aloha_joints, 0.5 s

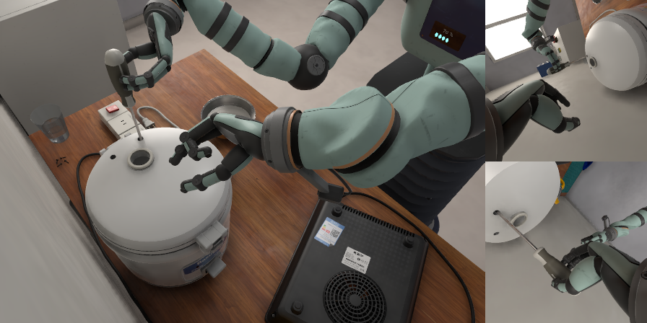R joints 72 -1 60 89 70 -115 -108, 684 -274 396, 100 2 -9, -2 100 -5, 23, tips 14 20 104, 20 56 105, 4 55 104. L joints 127 24 -137 47 37 37 18, 724 -46 426, 85 -25 -47, 28 96 0, 15, tips 13 -20 104, 13 -59 105, 5 -37 62. Torso joints 241. Camera 834 185 778, -39 -45 -80, -76 65 1
[2.221, 0.415, -2.399, 0.828, 0.644, 0.648, 0.316, 0.19, 0.013, -0.020, 0.104, 0.013, -0.059, 0.105, 0.005, -0.037, 0.062, 1.264, -0.024, 1.048, 1.552, 1.223, -2.008, -1.886, 0.29, 0.014, 0.020, 0.104, 0.020, 0.056, 0.105, 0.004, 0.055, 0.104, 0.241]

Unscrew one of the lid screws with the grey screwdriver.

[2.219, 0.412, -2.400, 0.823, 0.643, 0.650, 0.317, 0.19, 0.013, -0.020, 0.104, 0.012, -0.059, 0.105, 0.005, -0.037, 0.063, 1.077, -0.116, 0.546, 1.696, 0.295, -1.301, -1.539, 0.11, 0.017, 0.036, 0.100, 0.019, 0.049, 0.104, 0.004, 0.049, 0.102, 0.242]
